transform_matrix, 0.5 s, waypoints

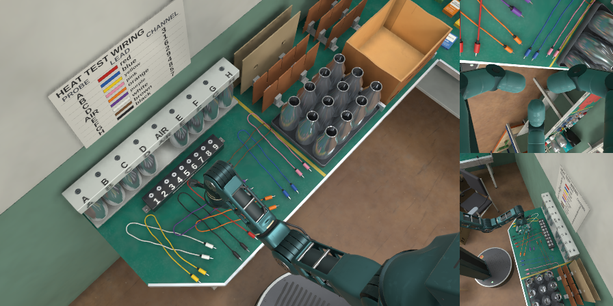R 495 -161 241, -16 -53 -83, -26 -79 55, 26, tips 0 -21 136, 18 11 136, -18 11 136. Base. Camera 307 213 1505, 19 -34 -92, -86 -51 1
matrix: 0.953 -0.255 -0.162 0.495 -0.302 -0.793 -0.529 -0.161 0.006 0.553 -0.833 0.241; gripper: 0.026; thumb: 0.000 -0.021 0.136; index: 0.018 0.011 0.136; middle: -0.018 0.011 0.136
base: 0.000 0.000 0.000

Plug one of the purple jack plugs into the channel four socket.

matrix: 0.943 -0.283 -0.172 0.490 -0.332 -0.792 -0.513 -0.153 0.009 0.541 -0.841 0.240; index: 0.019 0.010 0.136; middle: -0.019 0.010 0.136
